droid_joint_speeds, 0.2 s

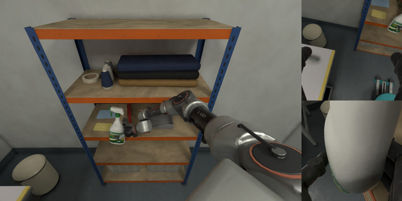R joints 70 35 -117 53 -141 -16 -36, 736 -265 59, 70 48 -53, 55 -83 -4, 53, tips 0 -41 144, 23 30 147, 0 29 147, -23 28 146. L joints 56 67 -39 139 66 -71 126, 566 271 493, 66 -39 -64, -50 -86 0, 119, tips 0 69 144, 23 -102 129, 0 -68 146, -23 -102 129. Torso joints 840. Base. Head -39 36. Camera 117 -53 787, 63 -50 -59, -63 -78 0

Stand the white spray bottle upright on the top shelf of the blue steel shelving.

[0.00, -0.01, -0.01, -0.02, 0.00, -0.01, 0.01, 0.70, 0.000, 0.000, 0.000, 0.000, 0.000, 0.000, 0.000, 0.000, 0.000, 0.000, 0.000, 0.000, 0.01, -0.01, -0.01, 0.00, -0.01, -0.01, 0.00, 0.06, 0.000, 0.000, 0.000, 0.000, 0.000, 0.000, 0.000, 0.000, 0.000, 0.000, 0.000, 0.000, 0.000, 0.005, -0.005, -0.05, 0.00, 0.00]
